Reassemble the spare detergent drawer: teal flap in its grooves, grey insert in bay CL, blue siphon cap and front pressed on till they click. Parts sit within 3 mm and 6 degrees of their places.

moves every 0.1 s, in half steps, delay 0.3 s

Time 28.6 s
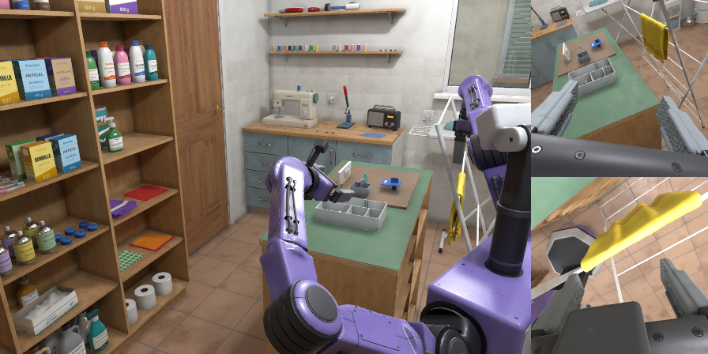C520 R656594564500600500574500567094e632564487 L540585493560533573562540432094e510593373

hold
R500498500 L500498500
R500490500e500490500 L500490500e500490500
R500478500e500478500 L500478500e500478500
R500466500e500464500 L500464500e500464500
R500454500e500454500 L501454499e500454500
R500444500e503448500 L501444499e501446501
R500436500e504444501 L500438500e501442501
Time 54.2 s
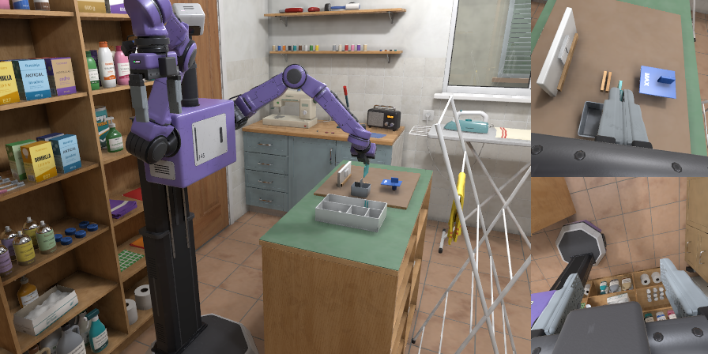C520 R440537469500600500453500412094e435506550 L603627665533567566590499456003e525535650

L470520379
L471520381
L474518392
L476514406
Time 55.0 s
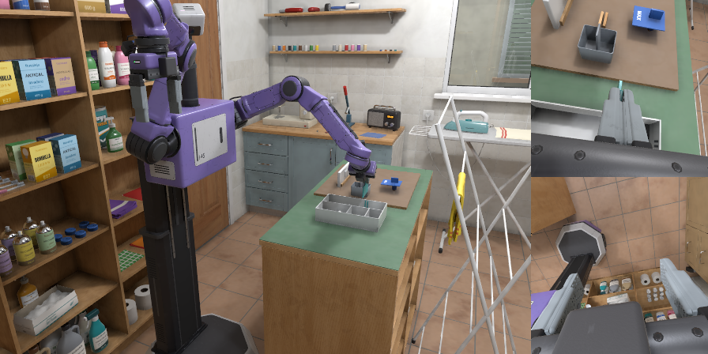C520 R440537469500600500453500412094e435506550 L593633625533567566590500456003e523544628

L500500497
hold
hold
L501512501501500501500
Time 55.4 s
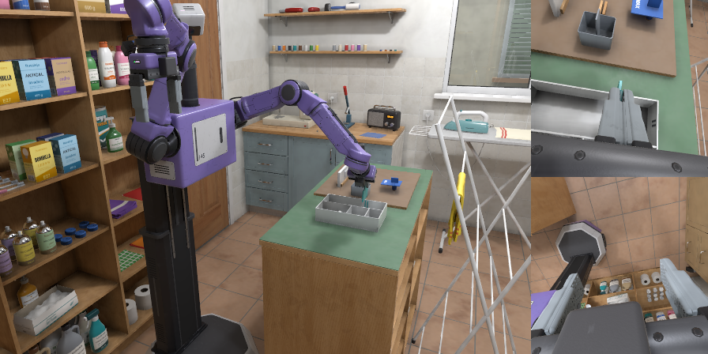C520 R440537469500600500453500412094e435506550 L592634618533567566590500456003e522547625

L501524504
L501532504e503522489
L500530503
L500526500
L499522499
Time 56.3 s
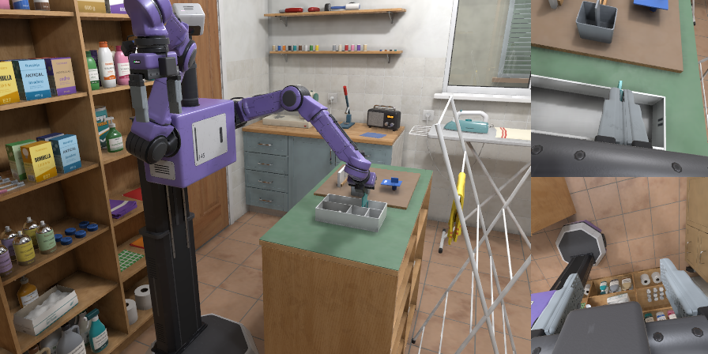C520 R440537469500600500453500412094e435506550 L592641618532567567590501456003e523551623

hold
L500514500
L500528500
L500544500
L500546500
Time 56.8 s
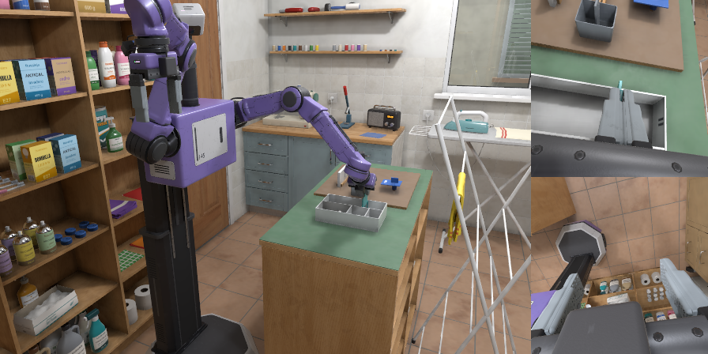C520 R440537469500600500453500412094e435506550 L592642618532567567590500456003e523552623

L500542500
L500530500
hold
L500506500500500500522
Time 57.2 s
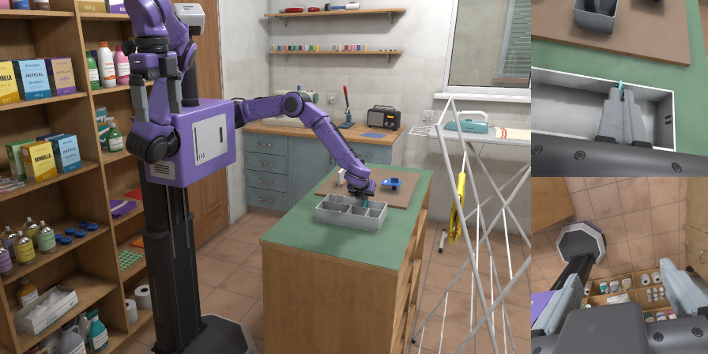C520 R440537469500600500453500412094e435506550 L592649618532567567590501456003e524557622

L500502500
hold
L500500500
hold
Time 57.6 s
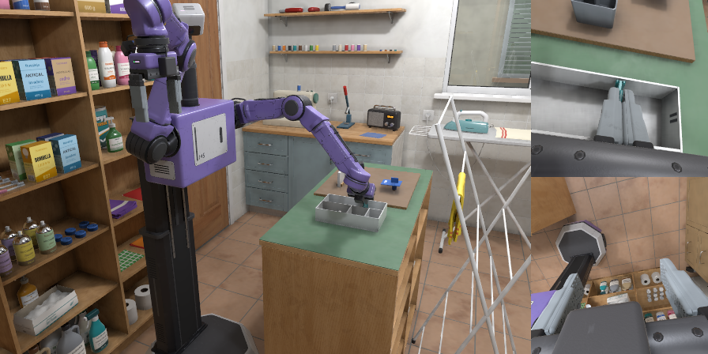C520 R440537469500600500453500412094e435506550 L592652618532567567590501456020e525560622

hold
hold
hold
L500480500
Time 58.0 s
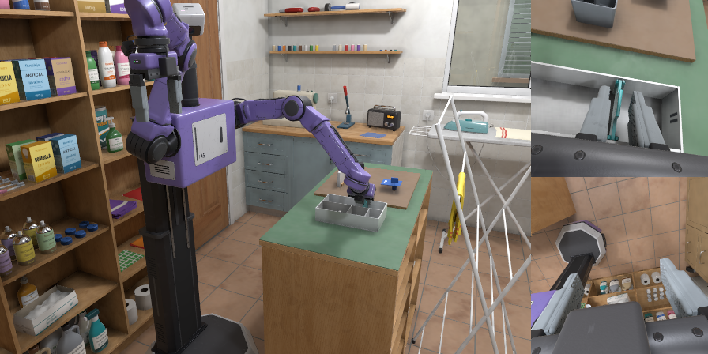C520 R440537469500600500453500412094e435506550 L592652618532567567590501456025e525560622

L500460506
L502438528
L502432557499502501500
L504442591496502501500
L505460612
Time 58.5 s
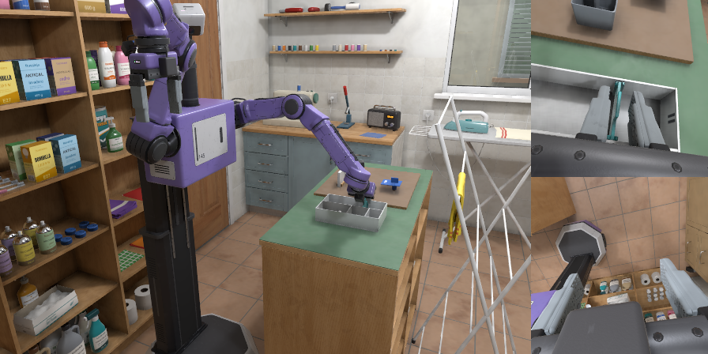C520 R440537469500600500453500412094e435506550 L592649618532567567590501456025e525558622

L506478625496500501500e504442574
L506490625497500503511e503456572
L506496616497500503500e503466567
L505500601497502503500e503476561
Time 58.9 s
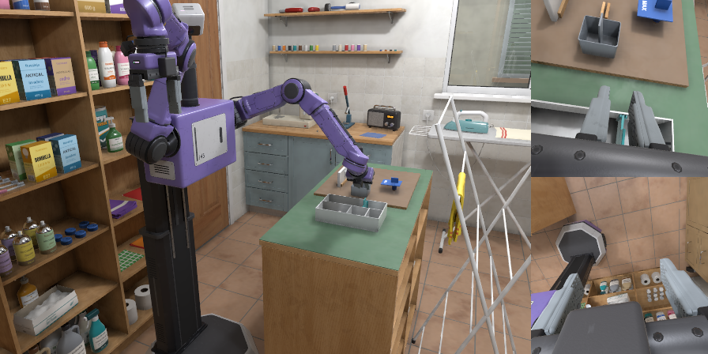C520 R440537469500600500453500412094e435506549 L593639631533568565589500455025e525545632

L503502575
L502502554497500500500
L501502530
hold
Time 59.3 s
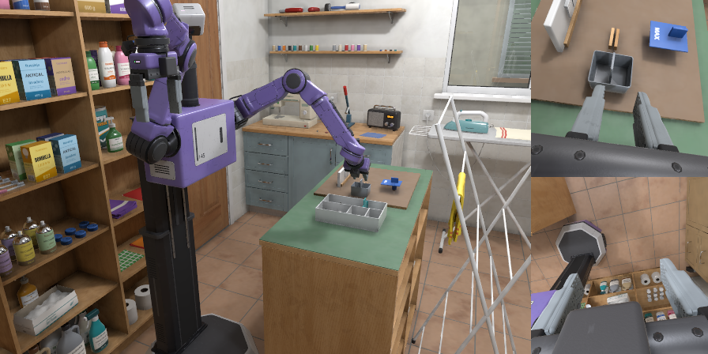C520 R440537469500600500453500412094e435506549 L594638651532570564589500454036e525538643

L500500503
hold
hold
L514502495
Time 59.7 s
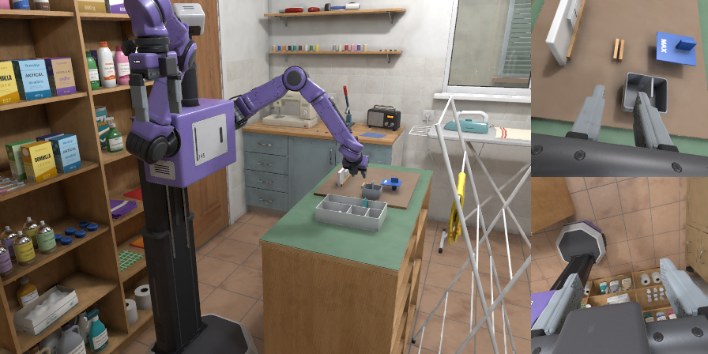C520 R440537469500600500453500412094e435506549 L594638658532571563589500454036e526537648

L531504489
L556512480501500501500
L571518479
L575532489
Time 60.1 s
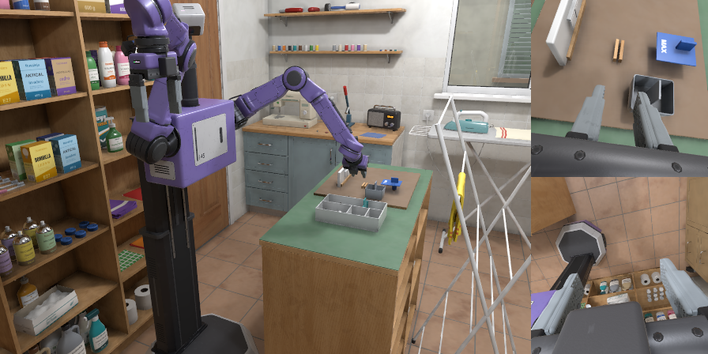C520 R440537469500600500453500412094e435506549 L594638658532571563589500454036e526537648

L571544507
L552550522
L535546530
L518534527
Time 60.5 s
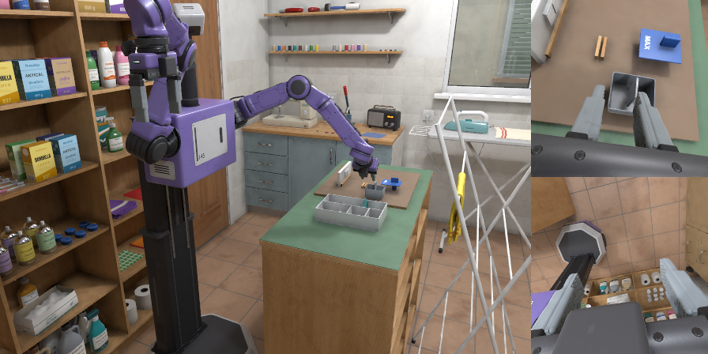C520 R440537469500600500453500412094e435506550 L605641655532571563589501455036e530547645

L510524521
L505514511
hold
hold
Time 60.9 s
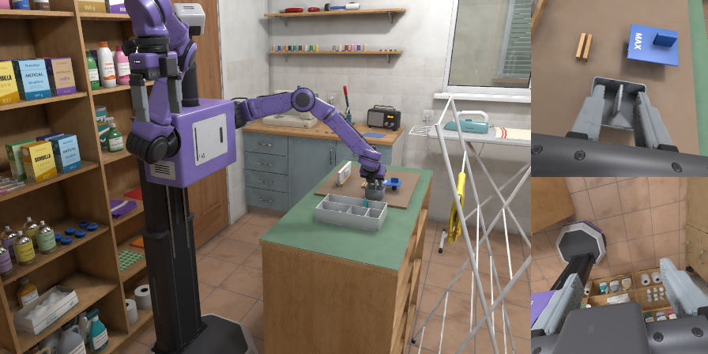C520 R440537469500600500453500412094e435506549 L612649660531571563589501455036e533558647

hold
L500500500500500500464
hold
hold
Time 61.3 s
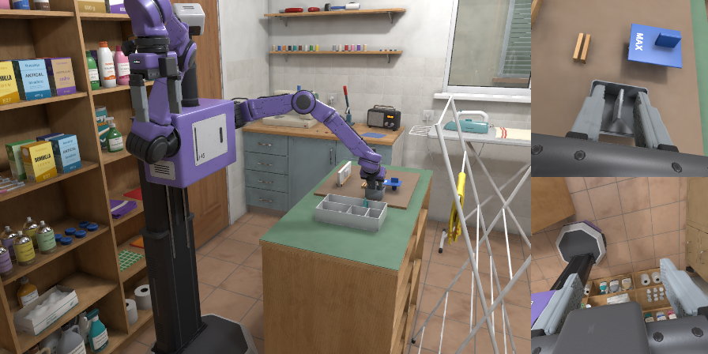C520 R440537469500600500453500412094e435506549 L613651661532571563589501454036e534559647

hold
hold
hold
L499480499
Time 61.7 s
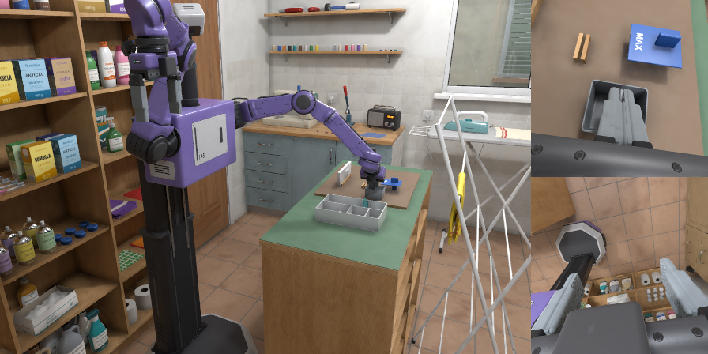C520 R440537469500600500453500412094e435506550 L613651661532571563589501454003e534559647

L499458496500504500500
L493432484500512500500
L485420470500524500500e473412504
L478424454500534500500
L476438446500540500500
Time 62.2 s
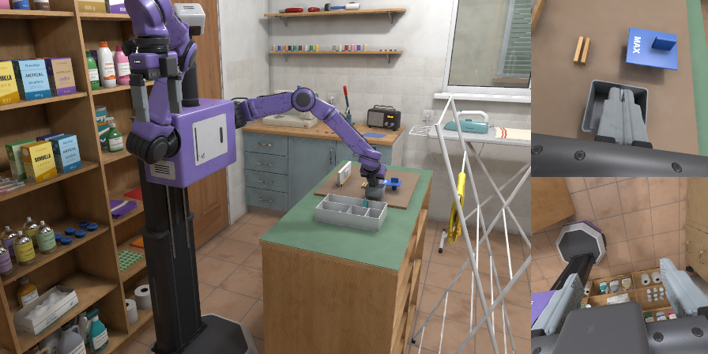C520 R440537469500600500453500412094e435506550 L613647660533571563588500453003e533557647

L474458442500542500500
L474472442500544500500
L474480442500544500500
L473486440500544500500
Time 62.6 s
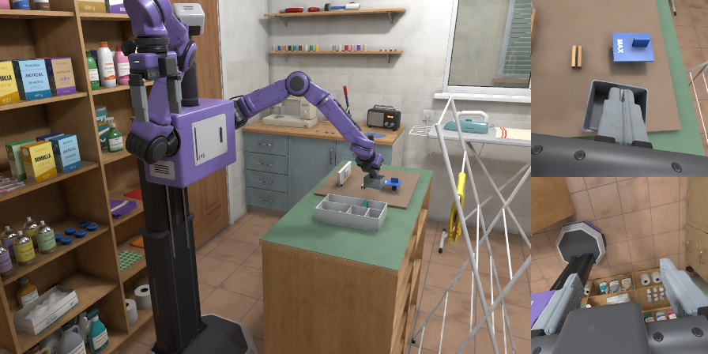C520 R440537469500600500453500412094e435506550 L609635652545571555577500437003e528542648

L471490439499544501500
L471494439499544501500
L471494439500546500500e477470494
L471496439500546500500
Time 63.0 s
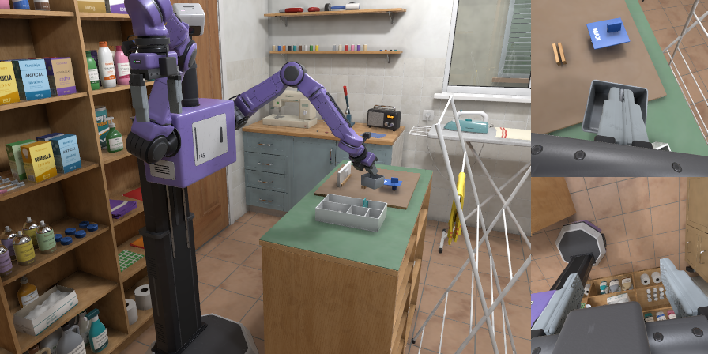C520 R440537469500600500453500412094e435506550 L604631641559570540556500417003e522531648

L470498437500544500500
L470498437499544501500
L469498436499544501500
L467498437500546500500
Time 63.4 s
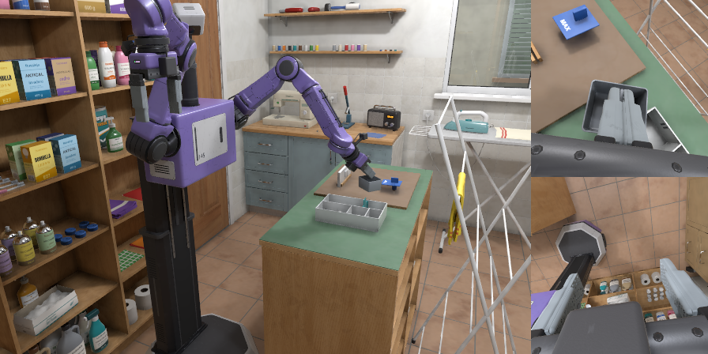C520 R440537469500600500453500412094e435506550 L600630631567571523532500405003e519527648

L469498439500544500500
L469498439500544500500e493492515
L467498437500544500500e497494520
L466500439500546500500e500498523
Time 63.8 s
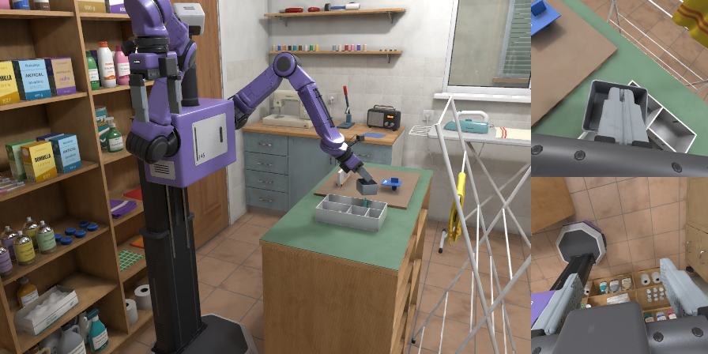C520 R440537469500600500453500412094e435506550 L595630621570571507509500400003e517525649

L466500439499546499500e505502528
L467504440499544501500e509508530
L470506446499540501500e512512527
L474510453499534501500e515514524
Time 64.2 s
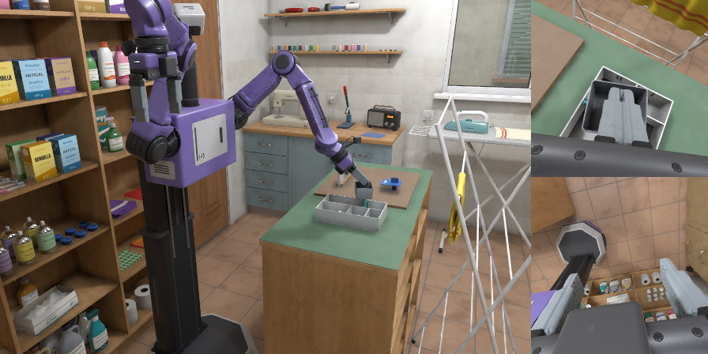C520 R440537469500600500453500412094e435506549 L589630609569571486480501402003e517523653

L479514464500526500500
L485516476499518499500
L493514487
hold
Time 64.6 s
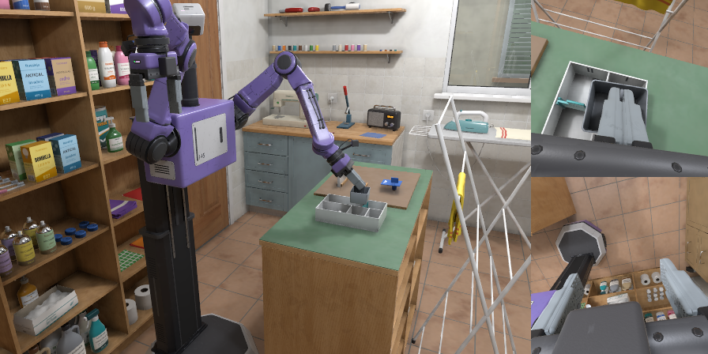C520 R440537469500600500453500412094e435506550 L584632600565571472460500409003e519525657

L500502500
hold
hold
L499516501
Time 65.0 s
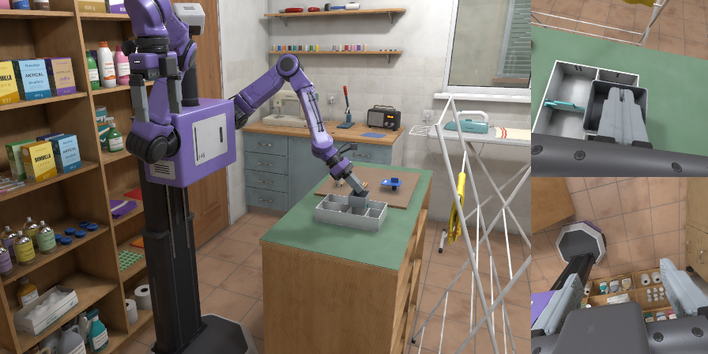C520 R440537469500600500453500412094e435506550 L583633599564570469456500410003e520527658

L499532501
L499544501
L500540500
L500534500
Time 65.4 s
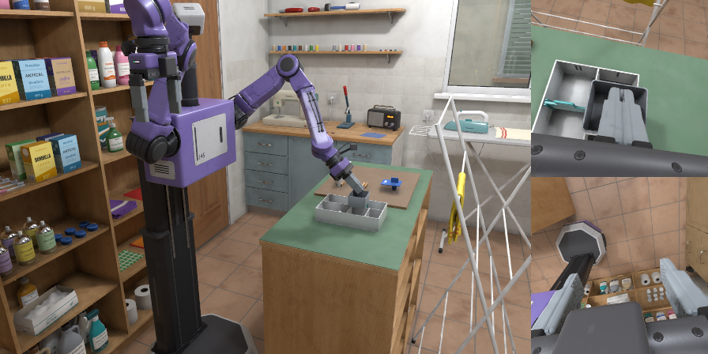C520 R440537469500600500453500412094e435506550 L583634599564570469456500410003e521528658

L499526501
L499516501
hold
L500502500
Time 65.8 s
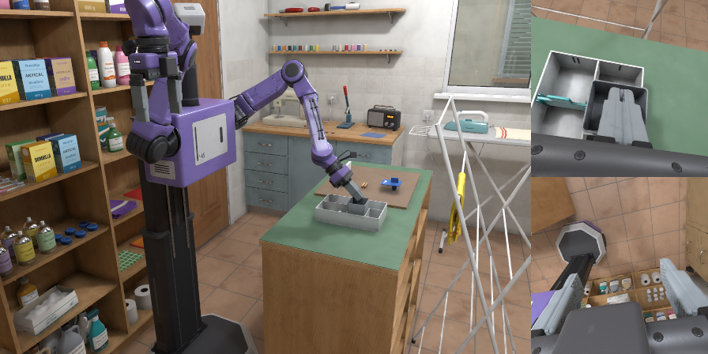C520 R440537469500600500453500412094e435506550 L583641599564570469456500410003e525533658

hold
hold
L500514500
L500530500
L500544500
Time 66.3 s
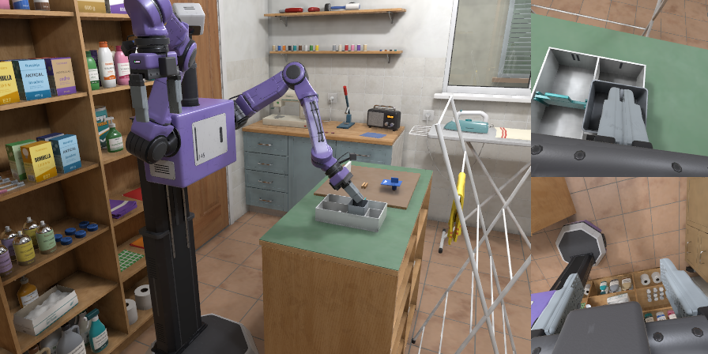C520 R440537469500600500453500412094e435506550 L583643599564570469456500410003e526535659

L500548500e519536490
L500540500
L499530501
L497516500
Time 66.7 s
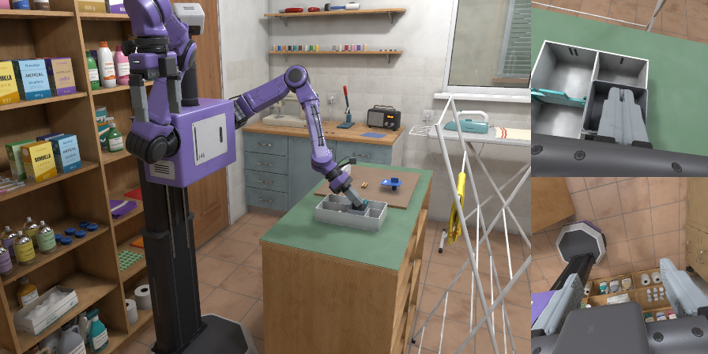C520 R440537469500600500453500412094e435506550 L583648599564570469456500410003e528538658

L500506500500500500522
hold
L500502500
hold
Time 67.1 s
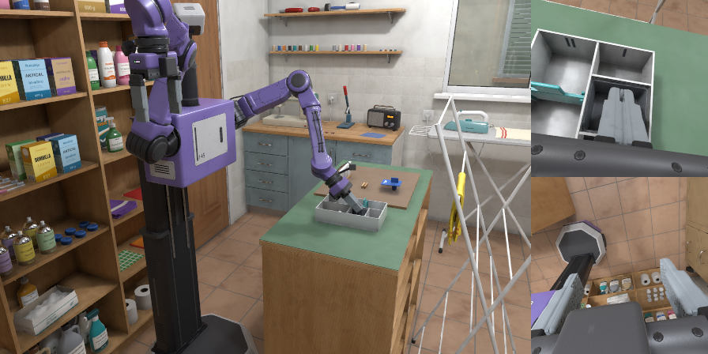C520 R440537469500600500453500412094e435506550 L583653599564570469456500410003e530543657

hold
hold
L500480500
L501462504
L514440523
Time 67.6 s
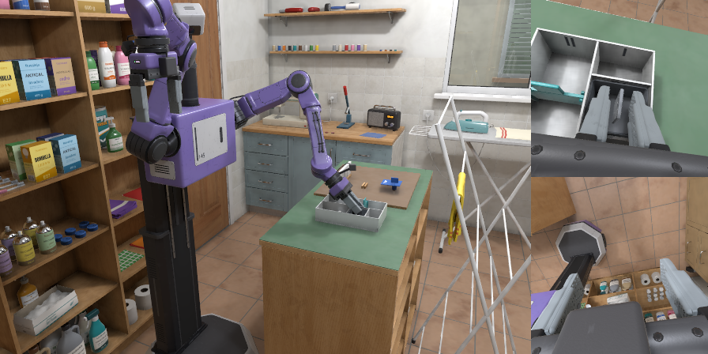C520 R440537469500600500453500412094e435506550 L583653599564570469456500410025e530543657

L526432547
L544438574
L555454594
L562474607e482494579
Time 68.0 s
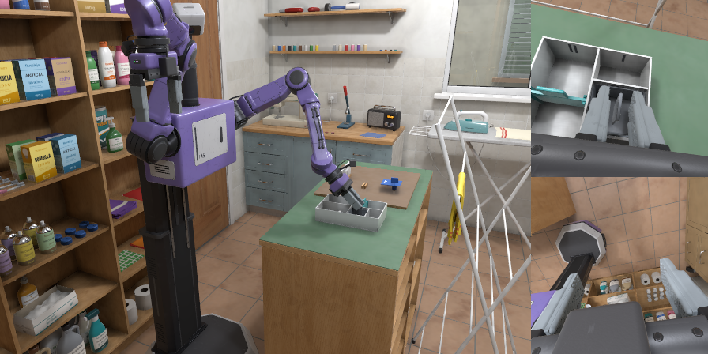C520 R440537469500600500453500412094e435506550 L584647601564570469456500410025e527537661

L566486612500500500511e486506578
L566494612
L566496612
L563500611
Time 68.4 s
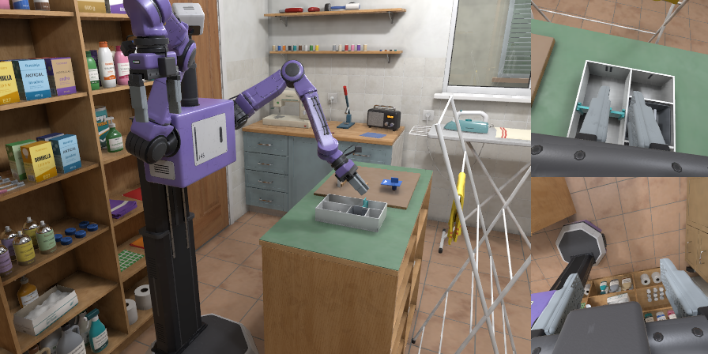C520 R440537469500600500453500412094e435506549 L593639617564570468456500410025e523535675

L564502613
L564504613
L564502613
L564502613500500497500
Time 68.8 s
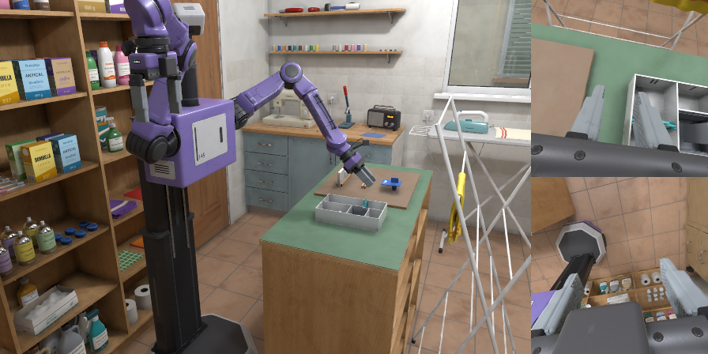C520 R440537469500600500453500412094e435506550 L603638633564570468456500410036e522538684

L563502611
L563502611
L563502609
L558502600
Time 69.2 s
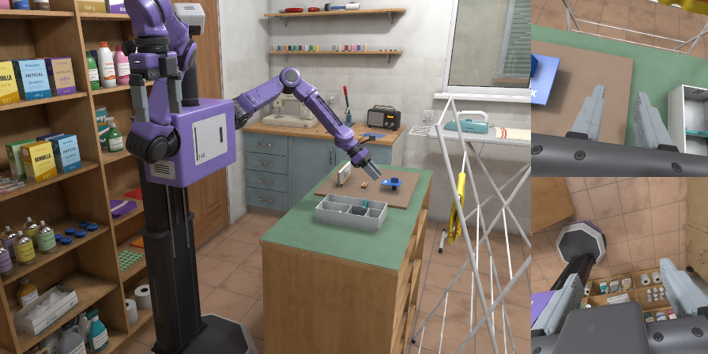C520 R440537469500600500453500412094e435506550 L614639652564570468456500410036e521544693

L549502586e508548511
L537500564e507542510
L526500544
L514500526
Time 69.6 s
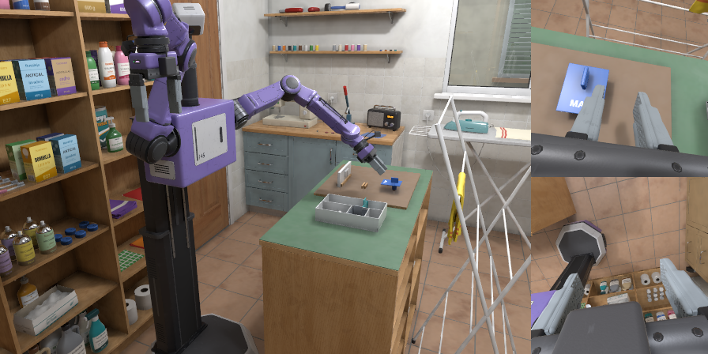C520 R440537469500600500453500412094e435506550 L624639671564570468455500411036e521553698

hold
hold
hold
L509510494
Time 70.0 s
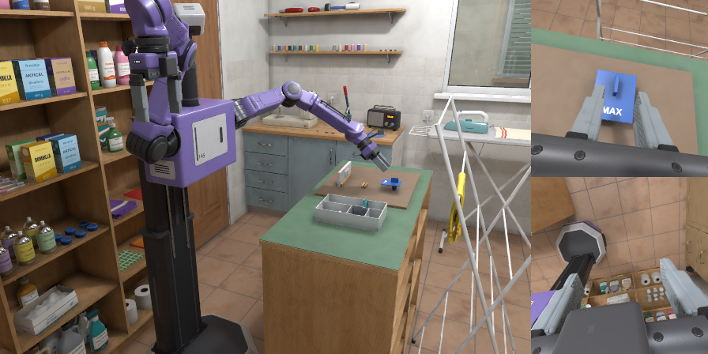C520 R440537469500600500453500412094e435506550 L630640680564570468455500410036e522559699

L519522490
L531536484
L539546479
L539548479
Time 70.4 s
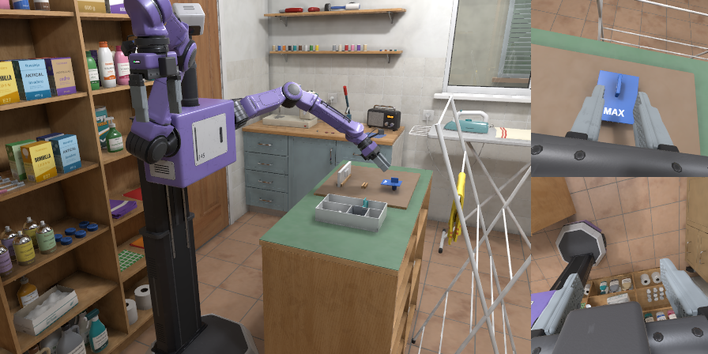C520 R440537469500600500453500412094e435506550 L630640680564570468456500410036e522559699

L533544482
L526534486499500499500
L519524490
hold
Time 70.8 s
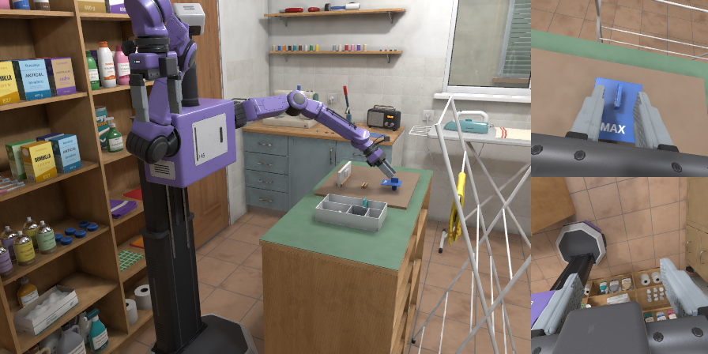C520 R440537469500600500453500412094e435506550 L637648677564570468455500410036e527567692

hold
L501500499
hold
L500500500500500500464
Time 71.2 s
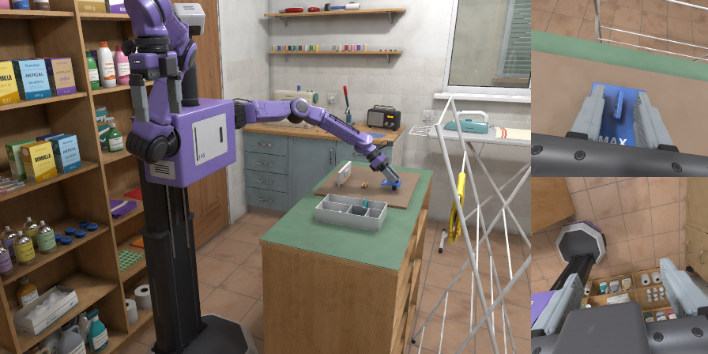C520 R440537469500600500453500412094e435506550 L640652675564569468455500411036e530574687

hold
hold
hold
hold
hold
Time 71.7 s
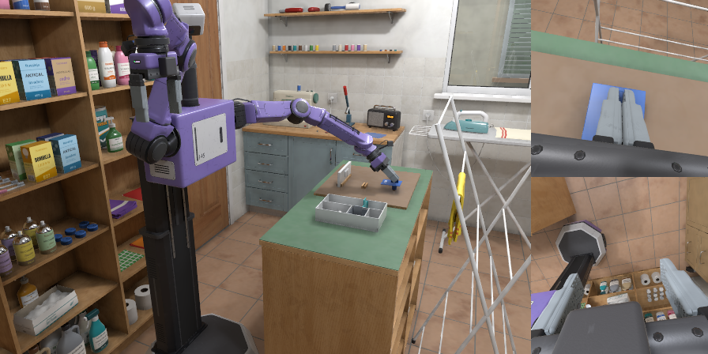C520 R440537469500600500453500412094e435506550 L640652675564569468455500410005e530575687

L500480500
L500458500
L497424497
L490404490
L468406467
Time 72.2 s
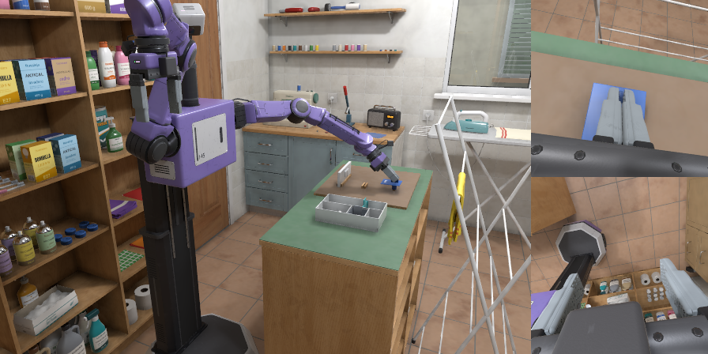C520 R440537469500600500453500412094e435506550 L640649676564569468455500410005e530573688

L442426445
L419454425
L407474415
L403490411
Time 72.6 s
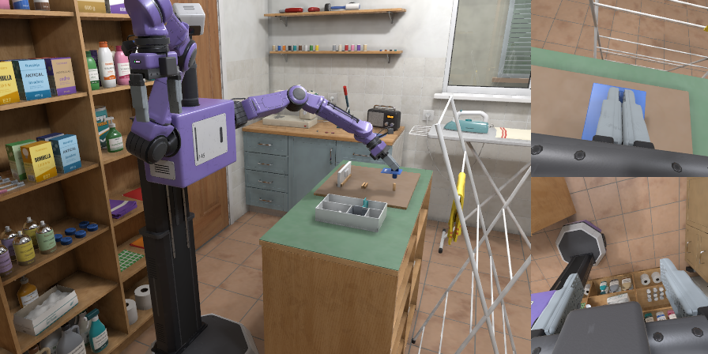C520 R440537469500600500453500412094e435506550 L637636672565569468455500410005e528562691

L403500411
L403506411
L403508411
L401508409
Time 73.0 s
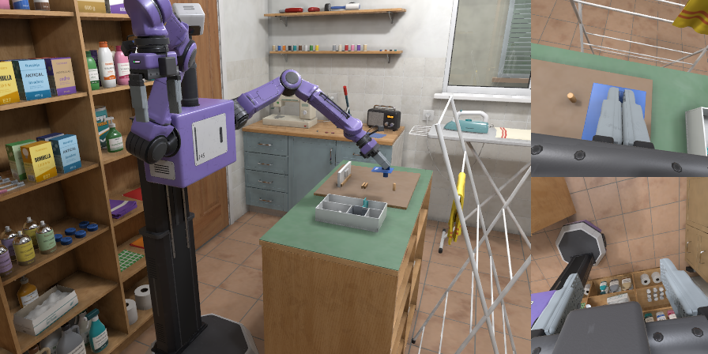C520 R440537469500600500453500412094e435506550 L622631658565569468456500410005e521545693

L403510408e491458464
L404510409e496462459
L404510409e499466453
L404508409e501470452
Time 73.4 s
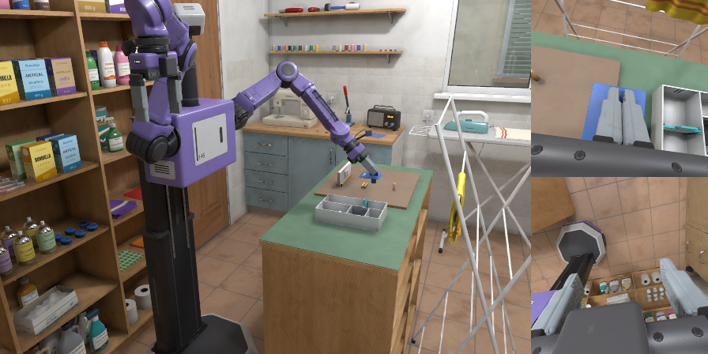C520 R440537469500600500453500412094e435506550 L606632643565569468456500410005e518537691

L403510411e502476448
L404510412
L405510413
L414508419
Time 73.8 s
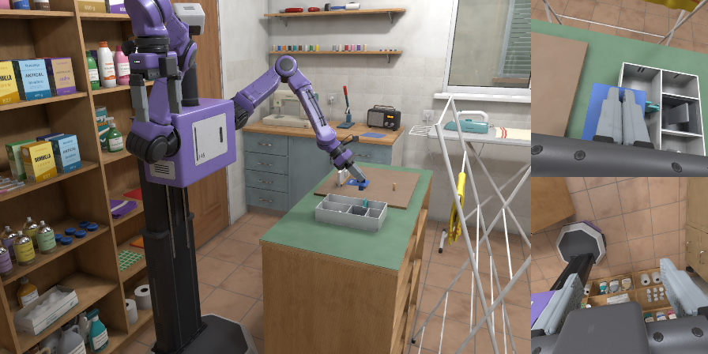C520 R440537469500600500453500412094e435506550 L589634628565569468456500410005e517530683

L426508429
L443506447
L461504463e502494459
L478502480e499494473
